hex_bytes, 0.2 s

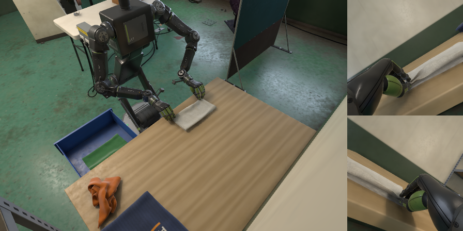R -53 1026 878, 56 68 -48, 44 -73 -53, 0, tips 15 38 125, 22 52 126, 3 50 125, -13 47 122, -27 49 109. L 130 1025 1037, 38 68 -63, -45 73 52, 0, tips 17 -37 124, 23 -52 126, 2 -49 126, -12 -47 122, -28 -49 110. Base. Camera 1849, -3 76 65, 100 5 0

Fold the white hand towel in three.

8037E87DC7D67EE7E9FFF8008008008008008008008008008008008008008008008068267DD825800804FFF800800800800800800800800800800800800800800800800800800
